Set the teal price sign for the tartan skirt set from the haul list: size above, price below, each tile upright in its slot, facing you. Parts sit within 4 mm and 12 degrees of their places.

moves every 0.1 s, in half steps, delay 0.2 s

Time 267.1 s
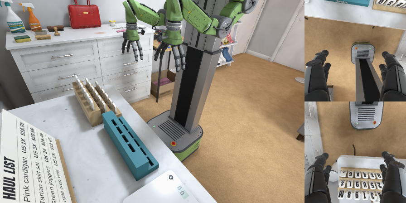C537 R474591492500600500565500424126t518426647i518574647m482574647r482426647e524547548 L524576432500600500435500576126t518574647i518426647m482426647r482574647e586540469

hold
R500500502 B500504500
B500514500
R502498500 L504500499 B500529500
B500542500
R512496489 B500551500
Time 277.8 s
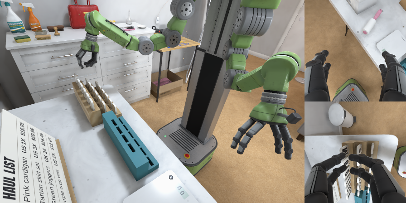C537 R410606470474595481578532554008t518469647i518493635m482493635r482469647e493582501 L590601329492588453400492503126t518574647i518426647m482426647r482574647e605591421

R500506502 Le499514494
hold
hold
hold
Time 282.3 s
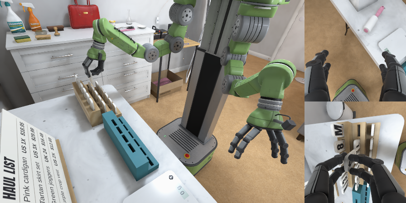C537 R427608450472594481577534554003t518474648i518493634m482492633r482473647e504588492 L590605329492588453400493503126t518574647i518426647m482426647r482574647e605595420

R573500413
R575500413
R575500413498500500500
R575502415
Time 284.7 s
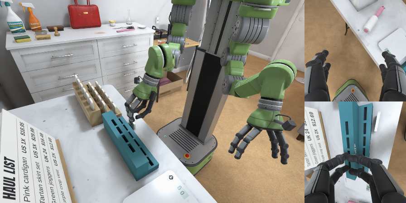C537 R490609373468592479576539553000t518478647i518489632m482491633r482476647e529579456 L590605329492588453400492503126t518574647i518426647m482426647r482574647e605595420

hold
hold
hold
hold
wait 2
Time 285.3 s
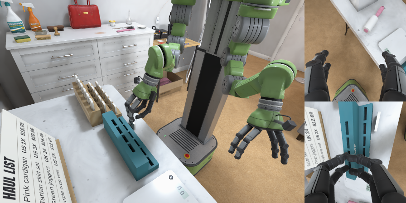C537 R490609373468592478576539553000t518478647i518489632m482491633r482476647e529579456 L590605329492588453400492503126t518574647i518426647m482426647r482574647e605595420

hold
hold
R500498506
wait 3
Rt500502500i500514509m500514509r500505500
Ri500516510m500516509
Ri500516509m500515508
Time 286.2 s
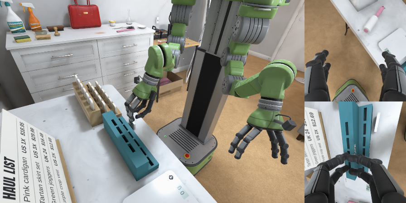C537 R490609373468592478576539553000t518479647i518495636m482497637r482478647e529580457 L590605329492588453400492503126t518574647i518426647m482426647r482574647e605595420

Ri500513507m500511506
Ri500510505m500507505
Ri500507504m500506504
hold
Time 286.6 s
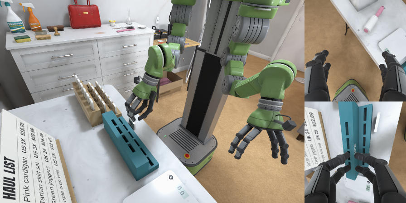C537 R490609374468592478576539553013t518480647i518509644m482510644r482480647e529580456 L590605329492588453400492503126t518574647i518426647m482426647r482574647e605595420

hold
hold
R497502511
R495508522498500499500
R489518540494500491500
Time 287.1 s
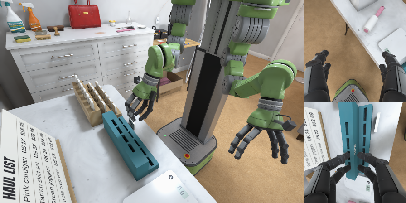C537 R490609374468592478576539553016t518480647i518513646m482513646r482481647e528580457 L590605329492588453400492503126t518574647i518426647m482426647r482574647e605595420

R486524551490500484500
R483526554486500479500
R483522548484500477500
R486518543484498477500
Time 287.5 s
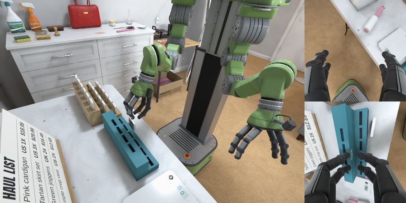C537 R487615384479593471580534550016t518480647i518513646m482513646r482481647e526587466 L590605329492588453400492503126t518574647i518426647m482426647r482574647e605595420

R489516538484498477500
R490516535484500477500
R490514534484500479500
R489514532487500481500
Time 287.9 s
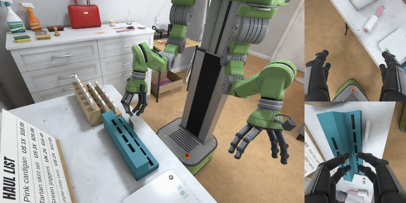C537 R485618391494591460584526547016t518480647i518513646m482513646r482481647e524592476 L590605329492588453400492503126t518574647i518426647m482426647r482574647e605595420

R489514532487500481500
R491514529487500481500
R491514529487498483500
R491514529490500484500
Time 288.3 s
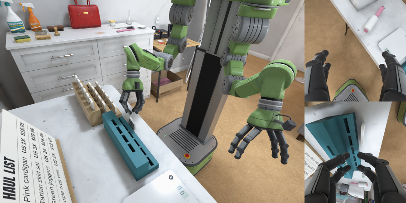C537 R484621396504588452587520545016t518480647i518513646m482513646r482481647e522596484 L590605329492588453400492503126t518574647i518426647m482426647r482574647e605595420

R491514529490500484500
R491514529490500486500
R491514531491500488500
R491516531491500488500
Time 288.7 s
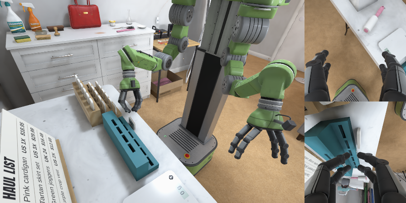C537 R482624402515582445589513544016t518480647i518513646m482513646r482481647e521598489 L590605329492588453400492503126t518574647i518426647m482426647r482574647e605595420

R493518531493498489500
R495520528494498493500
R495520522497500497500
R496520516
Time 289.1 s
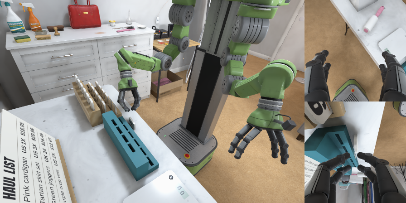C537 R481628407520578441589510544016t518480647i518513646m482513646r482481647e522600494 L590605329492588453400492503126t518574647i518426647m482426647r482574647e605595420

R498514509
R499508504
hold
R500500502
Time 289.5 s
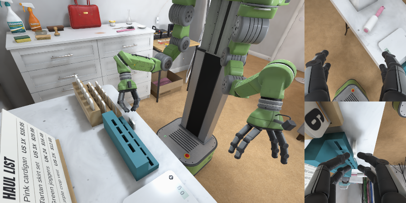C537 R480631409520578441590509544016t518480647i518513646m482513646r482481647e523602495 L590605329492588453400492503126t518574647i518426647m482426647r482574647e605595420

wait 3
R504502493
R508508483
R514514474500502500500
R515518471
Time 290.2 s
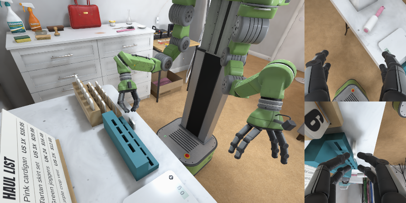C537 R481631408520578441589509544016t518480647i518513646m482513646r482481647e522602495 L590605329492588453400492503126t518574647i518426647m482426647r482574647e605595420

R513524478
R507524488
R505522495498502500500
R502518500
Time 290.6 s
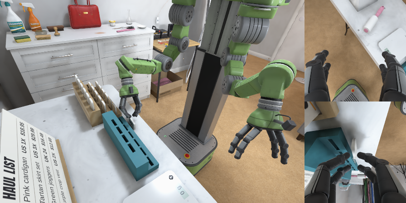C537 R483637402520579441590509543016t518480647i518513646m482513646r482481647e523603493 L590605329492588453400492503126t518574647i518426647m482426647r482574647e605595420

R500514502
R500508502
R500502502
hold
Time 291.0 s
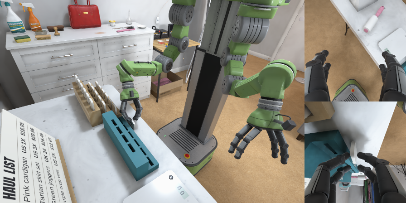C537 R483640402519578441590510542016t518480647i518513646m482513646r482481647e524604494 L590605329492588453400492503126t518574647i518426647m482426647r482574647e605595420

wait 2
Rt500507500i500492497
hold
Rt500507500i500492497
Rt500505500i500493497
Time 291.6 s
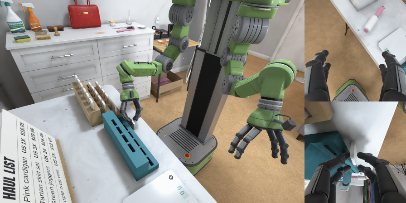C537 R483640402519578441590510542007t518485647i518508645m482513646r482481647e524604494 L590605329492588453400492503126t518574647i518426647m482426647r482574647e605595420

Rt500507499i500492496
Rt500509498
Rt500511496
Rt500512495
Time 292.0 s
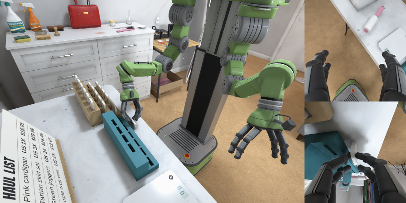C537 R483640402519578441590510542004t518487648i518507644m482513646r482481647e524604494 L590605329492588453400492503126t518574647i518426647m482426647r482574647e605595420

Rt500512494
Ri500492496
hold
hold
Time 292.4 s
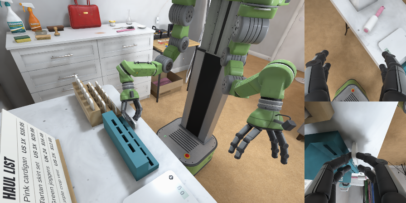C537 R483640402519578441590510542004t518490647i518510645m482513646r482481647e524604494 L590605329492588453400492503126t518574647i518426647m482426647r482574647e605595420

R500496502
R500492502
R500486502
R500480502
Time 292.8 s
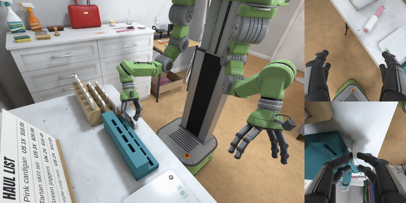C537 R483640402519578441590510542004t518490646i518510645m482513646r482481647e524604494 L590605329492588453400492503126t518574647i518426647m482426647r482574647e605595420

R500474502
R500468502
R500462502
R500460502
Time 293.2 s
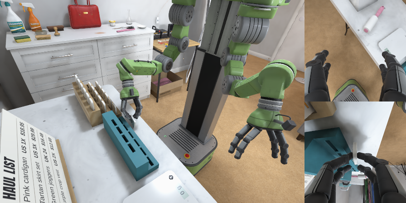C537 R483634402519578440590510542004t518490646i518510645m482513646r482481647e523603493 L590605329492588453400492503126t518574647i518426647m482426647r482574647e605595420

R500466502
R500476502
R500486502
hold
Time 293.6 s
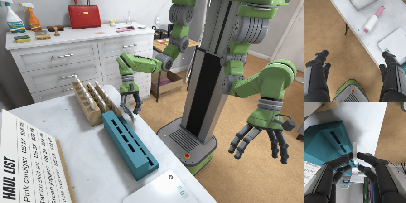C537 R483628402519578441590510542004t518490646i518510645m482513646r482481647e522601492 L590605329492588453400492503126t518574647i518426647m482426647r482574647e605595420

hold
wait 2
R502498501501504496500
R504498501502510491500
R504500501503514487500
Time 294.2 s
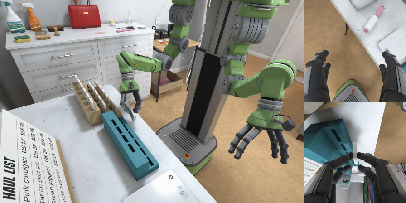C537 R483627402519578441590509542004t518490646i518510645m482513646r482481647e522600492 L590605329492588453400492503126t518574647i518426647m482426647r482574647e605595420

R504502501502520483500
R502502501503524479500
R502502501504526476500
R502502501506528476500
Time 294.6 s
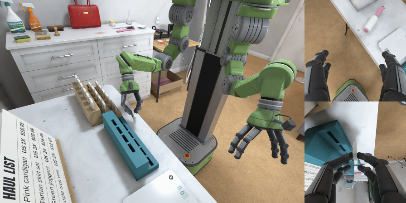C537 R484628401521577439596497529004t518490646i518510645m482513646r482481647e523600493 L590605329492588453400492503126t518574647i518426647m482426647r482574647e605595420

R504502501506528476500
R504502501506528474500
R504500501506528474500
R504502501508528473500
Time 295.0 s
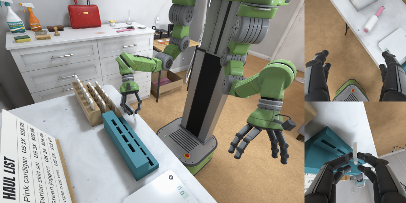C537 R485628401522576438597479509004t518490646i518510645m482513646r482481647e523600493 L590605329492588453400492503126t518574647i518426647m482426647r482574647e605595420

R504502501508528475500
R502502501506528476500
R502502501506528474500
R504502501506528474500
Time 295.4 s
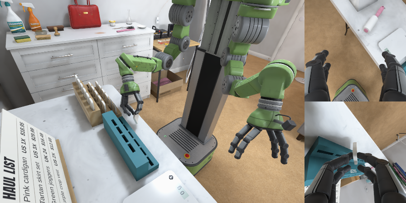C537 R485629401523575438591461488004t518490646i518510645m482513646r482481647e523599494 L590605329492588453400492503126t518574647i518426647m482426647r482574647e605595420

R504502501506526474500
R504502501508526473500
R502502501508528473500
R504502501508528475500
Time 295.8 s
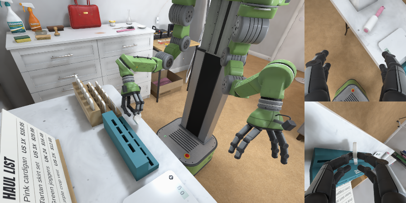C537 R486630401525573437578446469004t518490646i518510645m482513646r482481647e524598494 L590605329492588453400492503126t518574647i518426647m482426647r482574647e605595420

R504502501508528475500
R504500501508526473500
R504502501506526474500
R502502501506526474500
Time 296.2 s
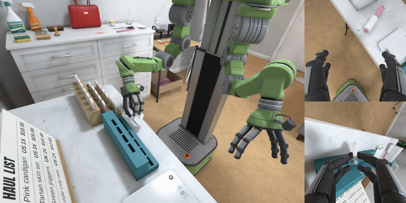C537 R487630400525572436562437453004t518490646i518511645m482513646r482481647e524598495 L590605329492588453400492503126t518574647i518426647m482426647r482574647e605595420

R502502501508528473500
R504500501508528473500
R504502501508526473500
R504502501508526473500
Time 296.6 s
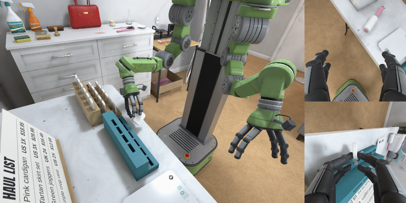C537 R487631400527571434538430440004t518490646i518511645m482513646r482481647e525597496 L590605329492588453400492503126t518574647i518426647m482426647r482574647e605595420

R504502501508526473500
R504502501510526473500
R504500501510526473500
R504500501508526475500
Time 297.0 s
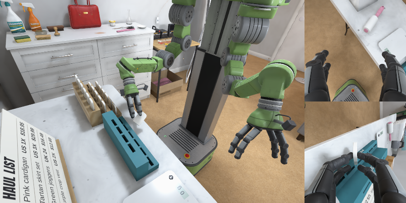C537 R488631400528569433512429431004t518490646i518511645m482513646r482481647e525596496 L590605329492588453400492503126t518574647i518426647m482426647r482574647e605595420

R504502501508526473500
R504502501508526473500
R504500501508526473500
R506500500510526473500
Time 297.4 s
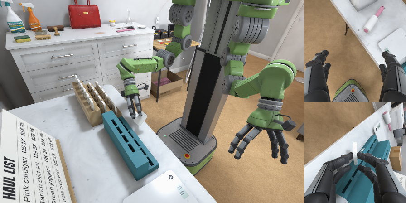C537 R489632400528568432482434427004t518490646i518511645m482513646r482481647e526595496 L590605329492588453400492503126t518574647i518426647m482426647r482574647e605595420

R504500501510526473500
R504500501508526473500
R504500501508526473500
R506500500510524473500
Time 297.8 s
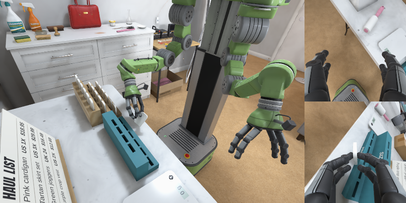C537 R490632399528567431456445429004t518490646i518511645m482513646r482481647e526595497 L590605329492588453400492503126t518574647i518426647m482426647r482574647e605595420

R504498501510524473500
R504500501508526473500
R504502501508526473500
R504502501510524473500
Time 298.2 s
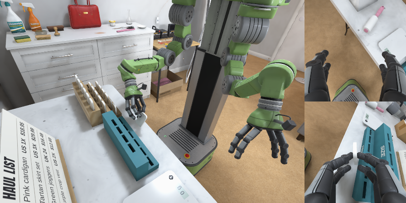C537 R491632399529566430435461436004t518490646i518511645m482513646r482481647e527594498 L590605329492588453400492503126t518574647i518426647m482426647r482574647e605595420

R504500501509524471500
R504502501509526471500
R504502501508526473500
R504502501508524475500
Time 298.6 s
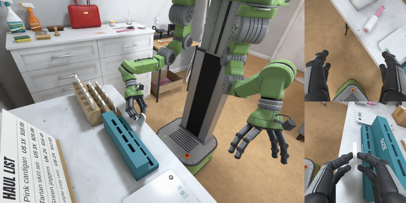C537 R492633399530565430420477445004t518490646i518511645m482513646r482481647e527593498 L590605329492588453400492503126t518574647i518426647m482426647r482574647e605595420

R504502501508522475500
R502500501504514484500
hold
R500498502500500500500
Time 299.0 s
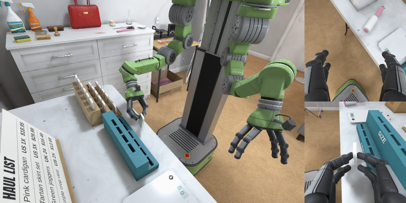C537 R492634399529563428409496459004t518490646i518511645m482513646r482481647e528592499 L590605329492588453400492503126t518574647i518426647m482426647r482574647e605595420

hold
R500498502500500500500
R500502502502506493500
R502504501505512486500
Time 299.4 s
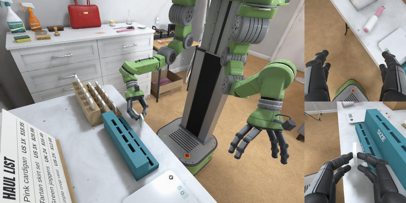C537 R492634399529564429409496459004t518490646i518511645m482513646r482481647e528592498 L590605329492588453400492503126t518574647i518426647m482426647r482574647e605595420

R502508501503510489500
R504512501
R502510501
R500502502500500500500
